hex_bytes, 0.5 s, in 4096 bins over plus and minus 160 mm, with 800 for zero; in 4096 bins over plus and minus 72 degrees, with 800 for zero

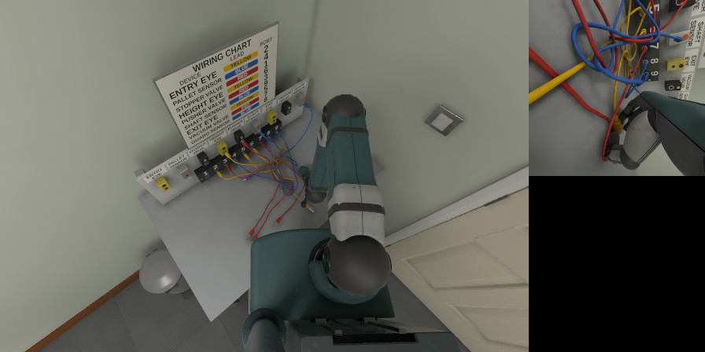R 219 942 507, 49 79 37, -56 -5 83, 9, tips 17 30 105, 18 65 107, 6 43 74. Camera 941, 0 88 47, 100 0 0

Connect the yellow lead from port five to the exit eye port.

7F97F87F3800800800F9B7FF8328018157A4803800800800
